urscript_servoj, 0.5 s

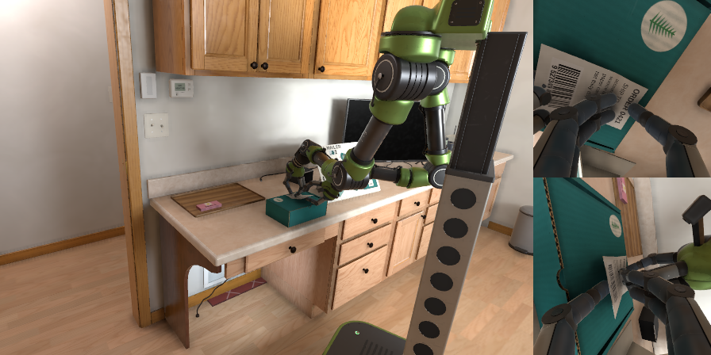R joints -25 -23 117 -8 -68 36, 467 -128 876, 91 -7 -40, 38 -19 90, 21, tips 0 -22 146, 12 16 147, -12 16 146. L joints -42 24 73 -26 -65 -131, 547 -152 855, 1 -9 -100, 100 2 1, 14, tips 0 16 145, 12 -15 146, -12 -16 147. Torso joints 661. Base. Camera -102 1164 1413, 49 -81 -32, -84 -54 5
servoj([-0.4309, -0.4057, 2.0456, -0.1420, -1.1846, 0.6305]) # right
rq_move(212) # right
set_thumb([0.000, -0.022, 0.146]) # right
set_index([0.012, 0.016, 0.147]) # right
set_middle([-0.012, 0.016, 0.146]) # right
servoj([-0.7309, 0.4132, 1.2736, -0.4509, -1.1265, -2.2789]) # left
rq_move(226) # left
set_thumb([0.000, 0.016, 0.145]) # left
set_index([0.012, -0.015, 0.146]) # left
set_middle([-0.012, -0.016, 0.147]) # left
set_torso([0.661])
set_base([0.000, 0.000, 0.0000])

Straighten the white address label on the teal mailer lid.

servoj([-0.4502, -0.4192, 2.0595, -0.1490, -1.1895, 0.6491]) # right
rq_move(220) # right
set_thumb([0.000, -0.018, 0.145]) # right
set_middle([-0.012, 0.015, 0.146]) # right
servoj([-0.7286, 0.4098, 1.2566, -0.4502, -1.1093, -2.2721]) # left
rq_move(224) # left
set_thumb([0.000, 0.018, 0.146]) # left
set_index([0.012, -0.014, 0.147]) # left
set_base([0.000, 0.000, -0.0003])
